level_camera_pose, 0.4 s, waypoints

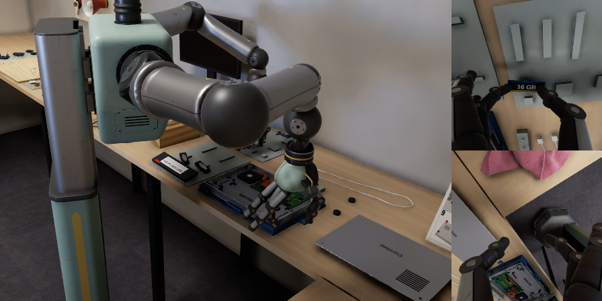R 163 572 876, 0 100 -1, -96 0 -27, 59, tips 0 -39 145, 23 102 129, 0 38 146, -23 103 129. L 125 704 1598, 1 100 -1, 86 0 51, 44, tips 0 28 145, 23 -87 140, 0 -34 147, -23 -87 140. Base. Camera 1532, 1 42 91, 100 -2 0
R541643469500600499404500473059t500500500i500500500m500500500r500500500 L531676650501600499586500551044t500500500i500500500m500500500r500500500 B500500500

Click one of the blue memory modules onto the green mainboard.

R541643469500600499404500473061 L532670649501600499586500550029t500496499i500499500m500507499r500499500
